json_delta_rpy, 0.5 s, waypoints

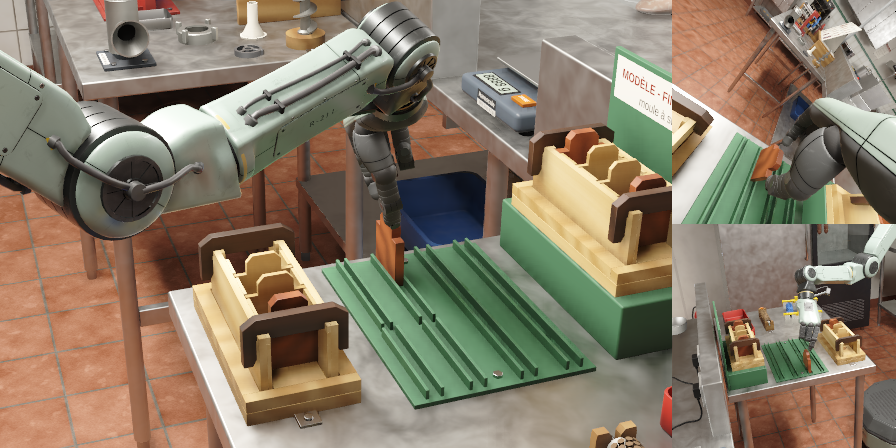R 713 333 114, 17 -3 -99, 16 99 0, 35, tips 20 19 149, 20 93 150, 8 53 89, -13 48 80. Base. Camera 237 -780 694, 31 84 -45, 94 -35 0

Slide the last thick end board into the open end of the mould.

{"arm": {"position": {"x": 14.1, "y": 13.3, "z": -3.5}, "rotation": {"roll": 0.2, "pitch": 0.0, "yaw": 6.7}, "thumb": {"thumb_x": 0.0, "thumb_y": 0.2, "thumb_z": 0.0}, "index": {"index_x": 0.0, "index_y": 0.8, "index_z": 0.8}, "middle": {"middle_x": 0.0, "middle_y": -0.4, "middle_z": -0.3}, "ring": {"ring_x": 0.0, "ring_y": -0.2, "ring_z": -0.1}}, "base": {"forward": 0.1, "left": 0.0, "turn_left": 0.0}}
